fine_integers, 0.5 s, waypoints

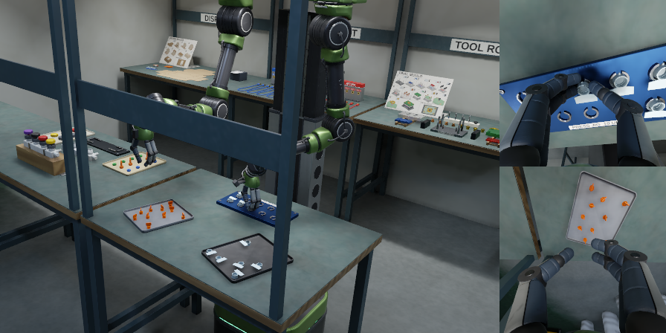R 563 -260 1048, 0 0 -100, -10 100 0, 26, tips 0 -22 145, 12 21 147, -12 21 147. L 284 46 854, 4 5 -100, -36 -93 -6, 13, tips 0 17 145, 12 -11 145, -12 -14 147. Base. Camera 1707 1076 1727, -75 -55 -37, -60 80 4
56326,-26017,104840,1545,-31340,-22,2567,0,-2206,14515,1151,2071,14678,-1151,2071,14678,28396,4558,85371,-30370,5641,-456,1257,0,1720,14538,1152,-1108,14540,-1151,-1386,14685,0,0,0

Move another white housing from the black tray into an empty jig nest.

56379,-25968,104823,1547,-31436,35,2625,0,-2245,14582,1151,2106,14687,-1152,2106,14687,28389,4578,85341,-30371,5638,-479,2655,0,2378,14533,1151,-1963,14638,-1151,-2160,14693,48,7,-4
